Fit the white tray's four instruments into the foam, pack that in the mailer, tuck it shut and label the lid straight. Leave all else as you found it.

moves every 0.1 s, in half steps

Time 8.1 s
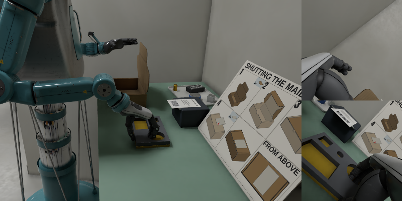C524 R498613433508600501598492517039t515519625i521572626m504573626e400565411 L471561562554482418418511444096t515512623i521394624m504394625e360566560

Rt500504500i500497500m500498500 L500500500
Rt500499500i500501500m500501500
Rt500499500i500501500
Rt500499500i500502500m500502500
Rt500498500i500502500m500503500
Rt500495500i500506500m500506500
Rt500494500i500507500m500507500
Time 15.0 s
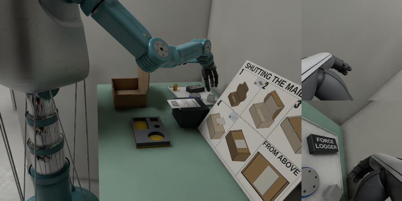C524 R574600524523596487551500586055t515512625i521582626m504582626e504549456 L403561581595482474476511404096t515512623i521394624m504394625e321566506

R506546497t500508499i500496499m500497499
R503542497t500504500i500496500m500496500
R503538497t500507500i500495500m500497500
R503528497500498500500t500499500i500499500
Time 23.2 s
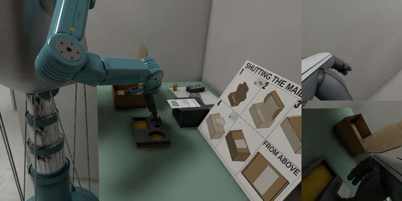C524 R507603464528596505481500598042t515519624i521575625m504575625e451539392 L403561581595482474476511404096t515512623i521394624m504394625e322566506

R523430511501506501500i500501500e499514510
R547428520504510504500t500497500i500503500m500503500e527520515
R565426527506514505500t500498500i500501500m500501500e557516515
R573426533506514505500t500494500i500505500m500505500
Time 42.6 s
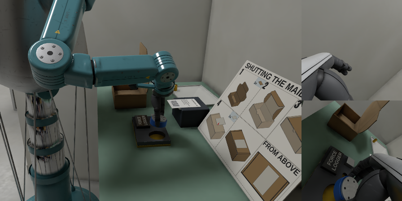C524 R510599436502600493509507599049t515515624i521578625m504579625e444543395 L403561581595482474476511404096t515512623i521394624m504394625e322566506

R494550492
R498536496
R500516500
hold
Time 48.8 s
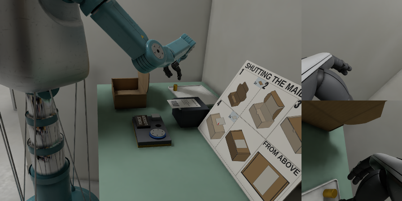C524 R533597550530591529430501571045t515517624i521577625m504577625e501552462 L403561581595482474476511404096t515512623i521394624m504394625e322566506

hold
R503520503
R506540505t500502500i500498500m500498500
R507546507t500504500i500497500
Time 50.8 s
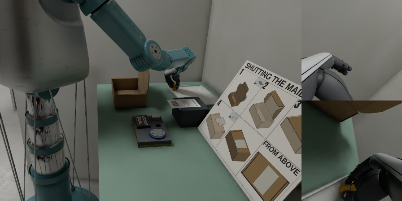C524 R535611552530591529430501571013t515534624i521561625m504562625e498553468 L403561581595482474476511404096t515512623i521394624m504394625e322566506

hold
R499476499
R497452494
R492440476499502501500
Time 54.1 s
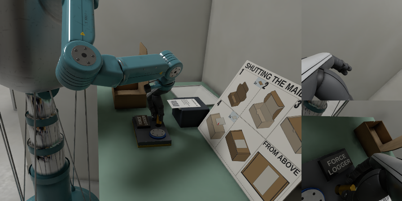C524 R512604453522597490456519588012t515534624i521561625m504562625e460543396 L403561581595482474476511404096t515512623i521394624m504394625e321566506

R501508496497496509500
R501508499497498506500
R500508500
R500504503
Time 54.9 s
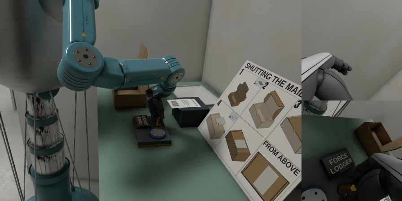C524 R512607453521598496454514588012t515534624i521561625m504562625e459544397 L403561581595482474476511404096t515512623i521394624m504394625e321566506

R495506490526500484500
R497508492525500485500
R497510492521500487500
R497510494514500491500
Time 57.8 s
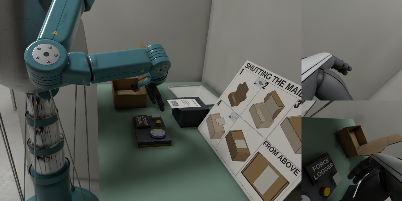C524 R511590451534593512468500595048t515516624i521578626m504578625e441543396 L403561581595482474476511404096t515512623i521394624m504394625e322566506

R504468501501514499500t500498500i500501500m500501500
R506466503503516500500t500493500i500506500m500507500
R504464504503518500500t500498500i500502500m500502500
R506456505503520500500t500493500i500507500m500507500
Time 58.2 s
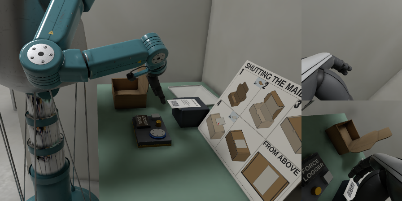C524 R512583452535593509479498598058t515510624i521583626m504583625e439543396 L403561581595482474476511404096t515512623i521394624m504394625e321566506

R506454505501520499500t500490500i500510500m500510500
R504470501501514499500t501485500i500515500m500515500
Rt501484499i499513500m500517500
R500498500t500487498i499510499m500513500
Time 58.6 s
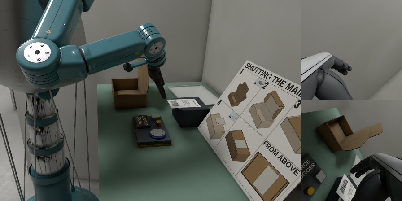C524 R513577452537593506489498599093t515493624i521601626m504602626e438543396 L403561581595482474476511404096t515512623i521394624m504394625e321566506

Ri500507498
hold
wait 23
R501500501
hold
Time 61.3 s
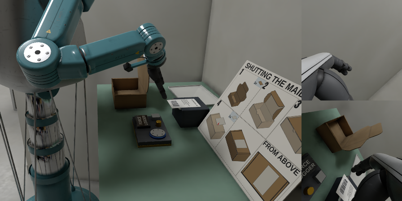C524 R513577452537593507489497599096t515488623i521603625m504606626e438543396 L403561581595482474476511404096t515512623i521394624m504394625e321566506

R503500506 B499500498
R504500507 B499500497
R505500510500498500500 B498501496
R506502514 B497501494
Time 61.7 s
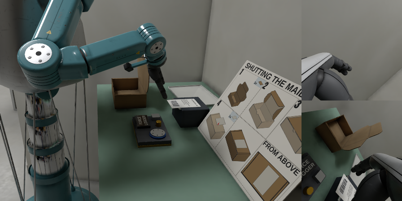C524 R513577452537593507489497599096t515488623i521603625m504606626e439543395 L403561580595482473475511404096t515512623i521394624m504394625e321566506

R508500515500496500500 B497501493
R511500518500496500500 B497501492
R512500522500496500500 B496501490
R511500527500496500500 B495502489
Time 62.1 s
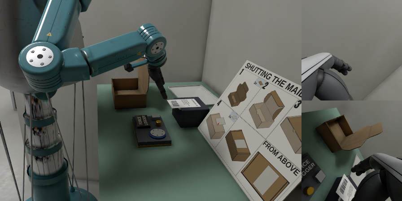C524 R513577452537593506489498599096t515488623i521603625m504606626e440544393 L404561579594482471473511404096t515512623i521394624m504394625e321566507

R512500528500494500500 B495502488
R515500531500494500500 B495502487
R517500532500494500500 B494502486
R518500536500494500500 B493502485
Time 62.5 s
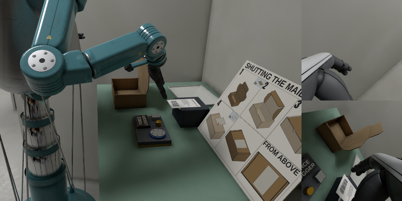C524 R513577452537593506489498599096t515488623i521603625m504606626e442546391 L406561577593482468469511406096t515512623i521394624m504394625e320566509

R517498538500494500500 B493502484
R518498539500492500500 B493503482
R521500542500492500500 B493503481
R521500545500492500500 B492503481
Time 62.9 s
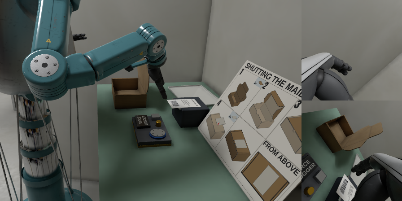C524 R513577452536593506489498599096t515488623i521603625m504606626e444547387 L409561574591482462464511408096t515512623i521394624m504394625e319566511

R521500547501492499500 B491503481
R523500549501490499500 B491503480
R524500550501490501500e554508521 B491503478
R526500551501490501500 B491503478
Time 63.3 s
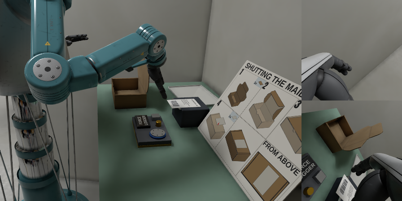C524 R513577452536593507488498599096t515488623i521603625m504606626e446549385 L411561571588482456458511410096t515512623i521394624m504394625e317566513

R526500551500492500500 B491503478
R524498553500492500500 B490504477
R525498556501490499500 B490504476
R525500556501490499500 B490503476
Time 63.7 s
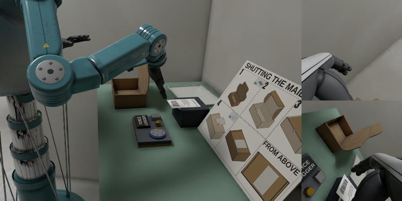C524 R513577452536593506489498599096t515488623i521603625m504606626e448549382 L414561567585482450451511413096t515512623i521394624m504394625e316566516

R526500554500490500500 B490503476
R529500554500490500500 B490504476
R527498556500490500500 B490504476
R526498557501490499500 B490504476
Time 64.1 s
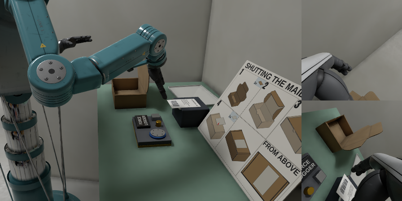C524 R513577452536593506489498599096t515488623i521603625m504606626e449548381 L416561562581482444445511417096t515512623i521394624m504394625e315566519

R526500554501490499500 B490503476
R526500554500488500500 B490503476
R526500554500488500500 B490504476
R525500556500490500500 B490504477
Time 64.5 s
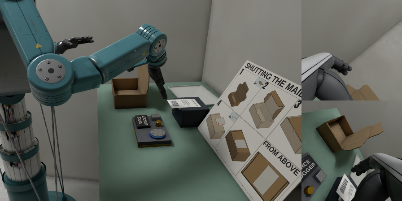C524 R513577452536593506488498599096t515488623i521603625m504606626e448548382 L419561557576482438439511422096t515512623i521394624m504394625e314566522

R525500556501492499500 B490503477
R527498553501490499500 B490503477
R527500550500490500500 B491503478
R523500552501492501500 B491503479
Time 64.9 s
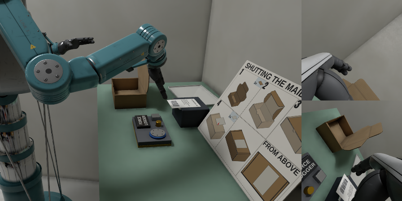C524 R513577452536593506489498599096t515488623i521603625m504606626e446548385 L420561552572482433434512426096t515512623i521394624m504394625e313566525

R522500550500492500500 B491503479
R521498547501492499500 B492504480
R521498545501492499500 B492503480
R521500545500492500500 B492503481
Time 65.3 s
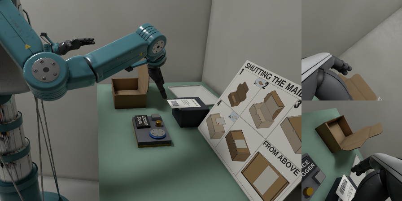C524 R513577452537593507489497599096t515488623i521603625m504606626e443548389 L421561549567482428429511430096t515512623i521394624m504394625e313566527

R520500540500492500500 B492503482
R520500538500492500500 B493502483
R518500536500494500500 B494502484
R517500535500494500500 B494502486
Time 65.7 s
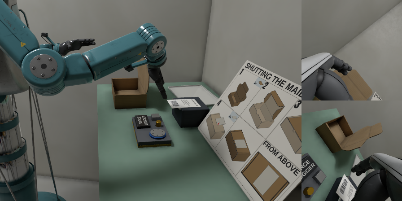C524 R513577452536593506489497599096t515488623i521603625m504606626e442547392 L422561545563482425425511434096t515512623i521394624m504394625e313566530

R517500532500494500500 B494502487
R514500529500494500500 B494502487
R512500525 B495502488
R511500524501496499500 B496501490
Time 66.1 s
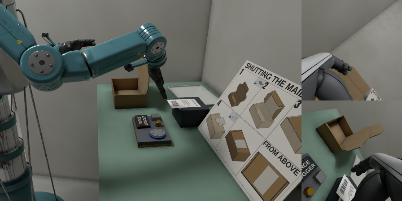C524 R513577452536593506489498599096t515488623i521603625m504606626e440545394 L423561542560482422423511437096t515512623i521394624m504394625e313566531

R511500521 B496501491
R511500518500496500500 B497501492
R506498514 B497501494
R505500513 B498501495
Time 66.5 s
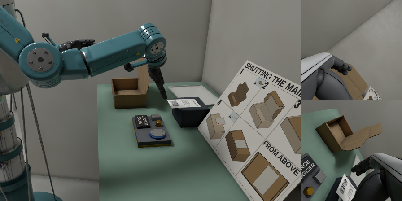C524 R513577452536593507489497599096t515488623i521603625m504606626e439544396 L423561541558482421421511439096t515512623i521394624m504394625e313566532

R505500510 B499501496
R503500506500498500500
R503500503
hold
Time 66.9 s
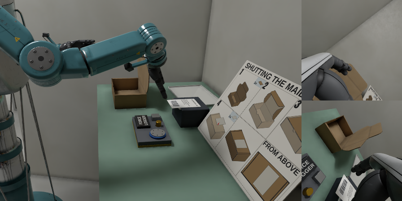C524 R513577453536593507488497599096t515488623i521603625m504606626e439544397 L423561540558482421421511440096t515512623i521394624m504394625e313566533

hold
hold
R500500500
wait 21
R500500500500502500500
R500502497500506503500
R498504493497512506500
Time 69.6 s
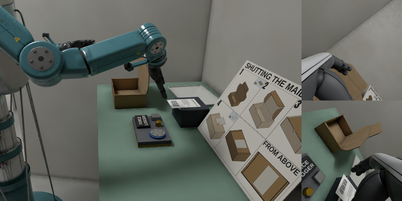C524 R513577453536593506490497599096t515488623i521603625m504606626e439544397 L423561540558482421421511440096t515512623i521394624m504394625e313566533

R498506487497520509500
R495508485497526509500e491504483
R495508482499532510500e489504479
R494508483500538511500e489504479
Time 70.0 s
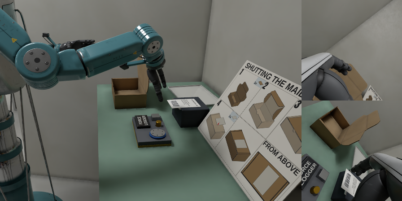C524 R512578449530595498509499600096t515488623i521603625m504606626e437545394 L423561540558482421421511440096t515512623i521394624m504394625e313566533

R494508483502544513500e488506478
R494508483503548511500e486506476
R492504485506552511500e484504474
R490504488510552510500e482504472
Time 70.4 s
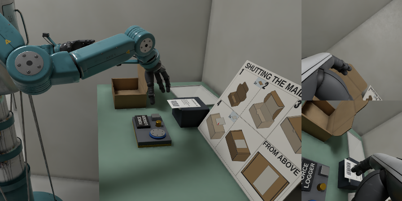C524 R510580445520598492543499591096t515488623i521603625m504606626e434546389 L423561540558482421421511440096t515512623i521394624m504394625e313566533

R490500490514552508500e482504469
R488500495519552506500e481504471
R487496499521550504500e481502471
R486494503524546503500e482502472
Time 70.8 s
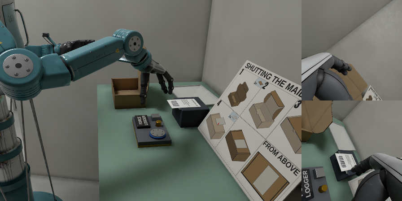C524 R508580444513599498573491568096t515488623i521603625m504606626e430546383 L423561540558482421421511440096t515512623i521394624m504394625e313566533

R485492505527542503500e484500474
R486490506528538502500e482498475
R483490509527534500500e485498478
R483490512526530502500e488498481
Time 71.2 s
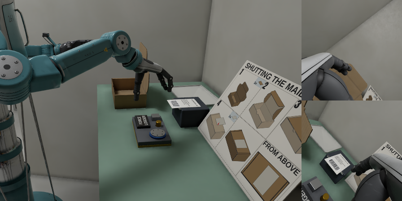C524 R504578446514598514589482542096t515488623i521603625m504606626e426546378 L423561540558482421421511440096t515512623i521394624m504394625e313566533

R486488512524524503500e488498483
R488490510521518501500e490498485
R488492508518514501500e491498486
R492494506513510501500e494498492
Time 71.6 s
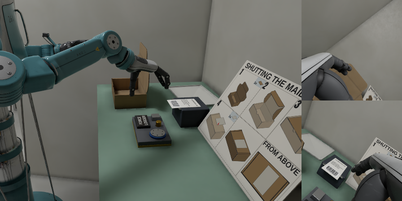C524 R502576449516595527594477525096t515488623i521603625m504606626e424546374 L423561540558482421421511440096t515512623i521394624m504394625e313566533

R496496504507506501500e497498497
hold
hold
hold
hold
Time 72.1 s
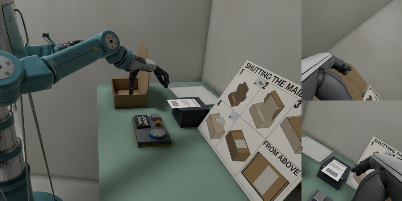C524 R501575450516594530595477522096t515488623i521603625m504606626e424546374 L423561540558482421421511440096t515512623i521394624m504394625e313566533

R500506500e497514503 L500506500e504510490
R500520500e493534507 L500520500e511526477
R500538500e492554509 L501538499e515540473
R501550499e490562510 L501550501e516546474
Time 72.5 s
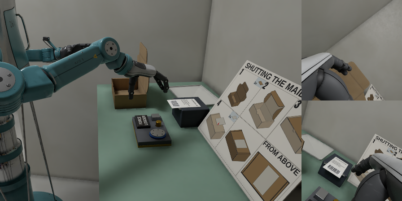C524 R501581450516594530595477522096t515488623i521603625m504606626e423552375 L423567540558482421421511440096t515512623i521394624m504394625e315570529

R500556500e490564510 L501556501e516546477
R500548500e495556509 L500548500e512544481
R500544500e496554507 L499542499e508542486
R500540500e497552506 L500540500e507542490
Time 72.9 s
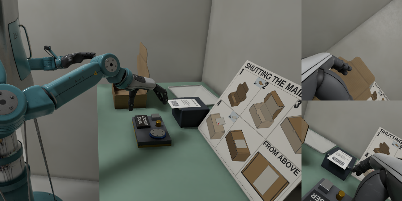C524 R501591450516594530595477522096t515488623i521603625m504606626e421564377 L423578540558482421421511440096t515512623i521394624m504394625e318580525

R500542500e497552506 L500542500e507542490
R500540500e499552507 L500540500e508542488
R500534500e499552507 L500534500e505540488
R500520500e500546508 L500520500e504534490
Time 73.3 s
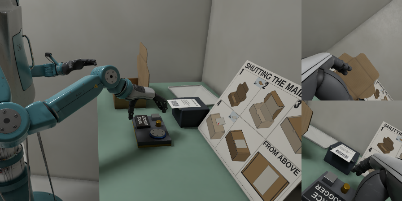C524 R501598450516594530595477522096t515488623i521603625m504606626e421576378 L423585540558482421421511440096t515512623i521394624m504394625e319589522

R500506500e499526507 Le504518493
hold
hold
hold
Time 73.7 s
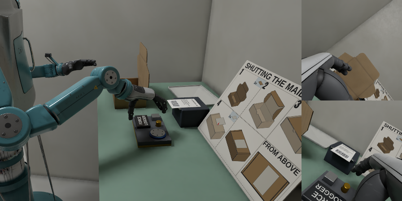C524 R501599449516594530595477522096t515488623i521603625m504606626e421579379 L423586540558482420421512440096t515512623i521394624m504394625e320591521

hold
hold
hold
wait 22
R502520504
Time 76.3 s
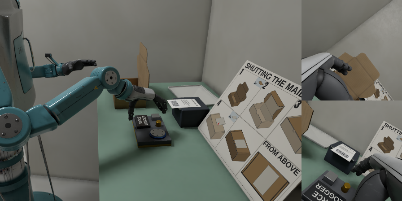C524 R501599450516594530595477522096t515488623i521603625m504606626e421579379 L423586540558482421421511440096t515512623i521394624m504394625e320591521

R502538507
R503544508
R503542506
R503540506
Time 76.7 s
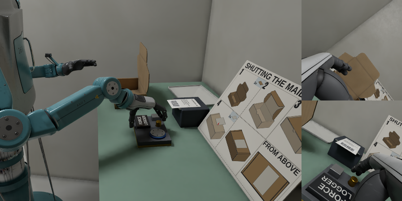C524 R502609451516594530595477522096t515488623i521603625m504606626e419581382 L423586540558482421421511440096t515512623i521394624m504394625e320591521

R502532504
R503518503
R501508501
hold
Rt500509502i500499500m500498500
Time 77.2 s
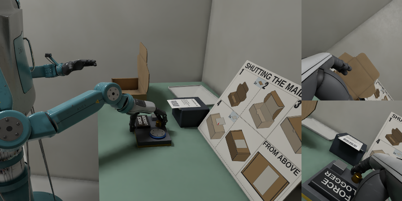C524 R502612452516594530595477522096t515488623i521603625m504606626e418582383 L423586540558482421421511440096t515512623i521394624m504394625e320591521

Rt500514502i500493500m500492500
Rt500517502i500491500m500489500
Rt500503501i500492499m500488500
Ri500491499m500499500
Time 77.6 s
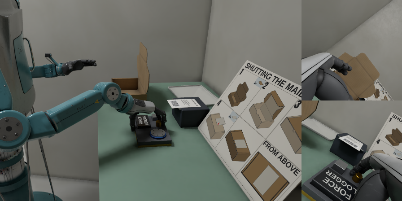C524 R502612452516594530595477522089t515493624i521593626m504602625e418582383 L423586540558482421421511440096t515512623i521394624m504394625e320591521

Rt500509501i500501500m500498500
Rt501523502i500497501m500496501
Rt501533501i499490501m500491501
Rt501534501i499485501m500488501
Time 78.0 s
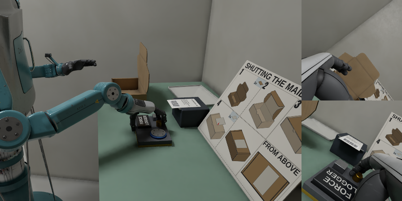C524 R502612452516594530595477522083t516498625i521588626m504604625e418582383 L423586540558482421421512440096t515512623i521394624m504394625e320591521

Rt500530500i499489500m500483501
R501498499t500529499m501480501
R501482499i500493500
R501462499t499529499
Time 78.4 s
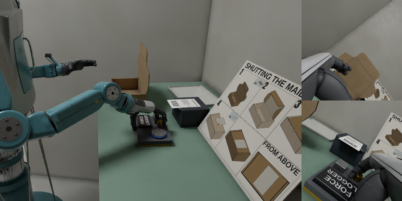C524 R502611452516594530595477522078t516500625i521581627m503606625e418582383 L423586540558482421421511440096t515512623i521394624m504394625e320591521

R497444503i500497500m501478500
R489438506
R472442515
R454450526
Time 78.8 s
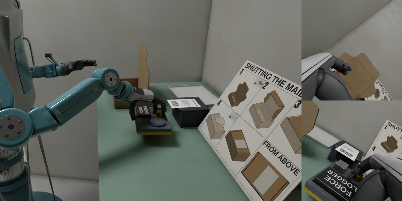C524 R500602452515594530595478522077t516501625i521579627m503606625e420581382 L423586540558482421421511440096t515512623i521394624m504394625e320591521

R438458535
R429466538
R429468543t498527499i500500499m503477500
R432470549
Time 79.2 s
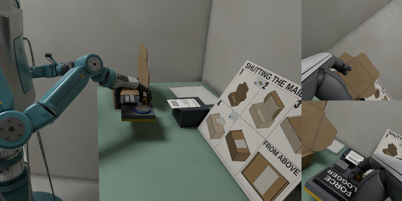C524 R485593461516594530595477521077t516501625i521579626m503606625e418584386 L423586540558482421421511440096t515512623i521394624m504394625e320591521

R438470554500498500500
R444470563
R453472571t498525499i500495500m502480500
R460474575
